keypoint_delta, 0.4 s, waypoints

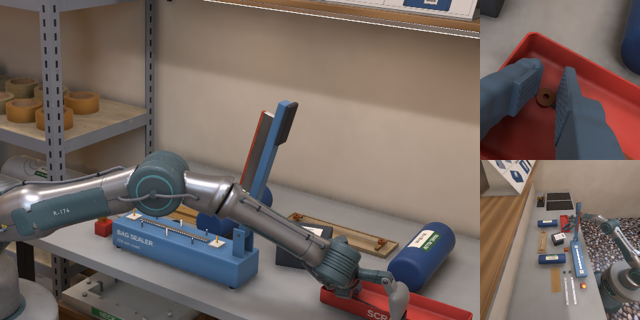R 292 830 1477, 30 61 73, 94 -4 -35, 18. Base. Camera 854, 1 34 94, 100 -4 0

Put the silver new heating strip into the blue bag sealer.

R519367497523506490529495483
